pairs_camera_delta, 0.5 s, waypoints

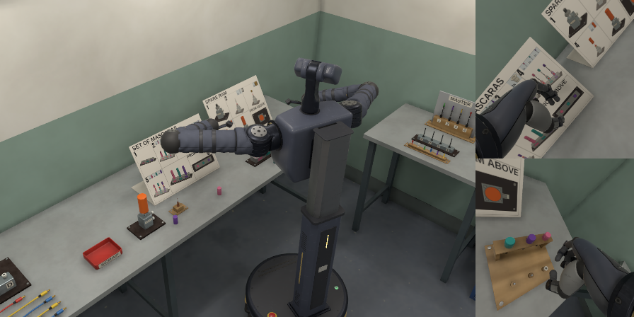R 357 -200 2648, 0 84 54, 7 -54 84, 10, tips 17 29 106, 17 65 108, 7 43 74, -10 40 66, -21 39 60. L -153 -43 2306, 0 81 59, 45 53 -72, 31, tips 15 -24 125, 24 -70 125, 7 -70 125, -10 -41 66, -22 -39 60. Base. Camera 1494, 0 -81 -59

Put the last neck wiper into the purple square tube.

R: position x=+19 y=+34 z=+43 rotation rx=+0.0 ry=+0.4 rz=+0.3 grip=+1 thumb thumb_x=+0 thumb_y=+0 thumb_z=+0 index index_x=+0 index_y=-1 index_z=+0 middle middle_x=+0 middle_y=+0 middle_z=+0 ring ring_x=+0 ring_y=+0 ring_z=-1 little little_x=+0 little_y=+0 little_z=+0 | L: position x=+0 y=+0 z=+0 thumb thumb_x=-1 thumb_y=+0 thumb_z=+0 index index_x=+0 index_y=+0 index_z=+0 middle middle_x=+0 middle_y=+0 middle_z=+0 ring ring_x=+0 ring_y=+0 ring_z=-1 little little_x=+0 little_y=+0 little_z=+0 | base forward=+0 left=+0 turn_left=+0.0
